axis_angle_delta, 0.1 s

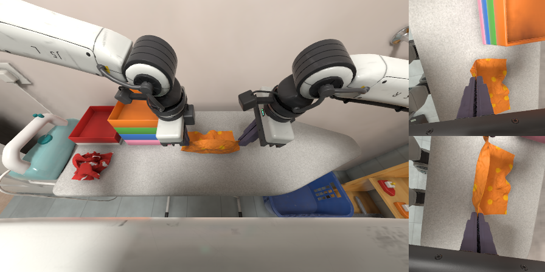R 374 -121 984, 16 17 -97, 99 0 17, 2. L 374 60 985, 16 -5 -99, 99 1 16, 2. Base. Head 0 55. Camera 142 0 1342, 57 0 -82, 0 -100 0

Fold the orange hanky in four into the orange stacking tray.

right position: -1.7 0.1 -1.0; rotation: 0.00 0.97 0.24 1.6; gripper: 0.1
left position: -1.7 0.0 -1.2; rotation: 0.02 1.00 0.02 1.2; gripper: 0.0
base: 0.0 0.0 0.0
head: -0.1 -0.1
